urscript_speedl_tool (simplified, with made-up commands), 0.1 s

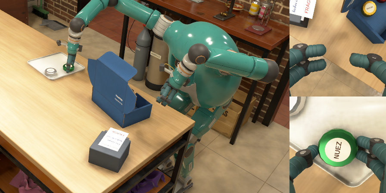R -261 893 1578, -13 99 1, -2 -1 100, 54, tips 0 -37 146, 12 35 147, -12 34 147. L 166 699 1084, -40 91 10, 15 -5 99, 31, tips 0 25 130, 12 -23 131, -12 -23 131. Base. Camera 1716, 8 54 84, 99 -15 0

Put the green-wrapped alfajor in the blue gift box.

right: speedl(in_tool([0.000, 0.000, 0.000, 0.00, 0.00, 0.00]), a=5)
right: rq_move(180)
right: set_thumb([0.000, 0.040, -0.010])
right: set_index([0.000, -0.030, 0.000])
right: set_middle([0.000, -0.030, 0.000])
left: speedl(in_tool([0.000, 0.000, 0.000, 0.00, 0.00, 0.00]), a=5)
left: rq_move(193)
left: set_thumb([0.000, 0.000, 0.000])
left: set_index([0.000, 0.000, 0.000])
left: set_middle([0.000, 0.000, 0.000])
set_base([0.000, 0.000, 0.00])
